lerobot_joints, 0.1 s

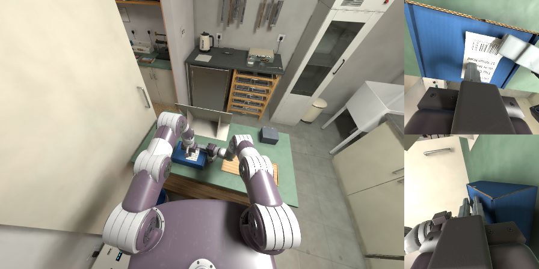R joints -2 92 10 65 -65 -69 101, 561 18 960, 44 86 -26, -10 -24 -96, 12. L joints -13 77 -7 85 0 25 -2, 510 82 952, 0 0 -100, -27 -96 0, 0. Torso joints 925. Base. Head 0 52. Camera 18 0 1794, 62 0 -79, 0 -100 0
{"right_j1.pos": -2.1, "right_j2.pos": 91.9, "right_j3.pos": 10.0, "right_j4.pos": 65.0, "right_j5.pos": -64.6, "right_j6.pos": -68.8, "right_j7.pos": 101.1, "right_grip.pos": 13, "left_j1.pos": -13.4, "left_j2.pos": 76.5, "left_j3.pos": -6.6, "left_j4.pos": 85.0, "left_j5.pos": 0.1, "left_j6.pos": 25.2, "left_j7.pos": -2.4, "left_grip.pos": 0, "t1.pos": 924.5, "forward.pos": 0.0, "left.pos": 0.0, "turn_left.pos": 0.0, "pan.pos": -0.1, "tilt.pos": 51.7}

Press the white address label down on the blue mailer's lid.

{"right_j1.pos": -1.1, "right_j2.pos": 91.3, "right_j3.pos": 10.4, "right_j4.pos": 65.9, "right_j5.pos": -65.5, "right_j6.pos": -69.4, "right_j7.pos": 100.6, "right_grip.pos": 13, "left_j1.pos": -13.4, "left_j2.pos": 77.0, "left_j3.pos": -6.5, "left_j4.pos": 84.7, "left_j5.pos": 0.4, "left_j6.pos": 24.8, "left_j7.pos": -2.5, "left_grip.pos": 0, "t1.pos": 924.2, "forward.pos": 0.1, "left.pos": 0.2, "turn_left.pos": 0.0, "pan.pos": 0.0, "tilt.pos": 51.7}
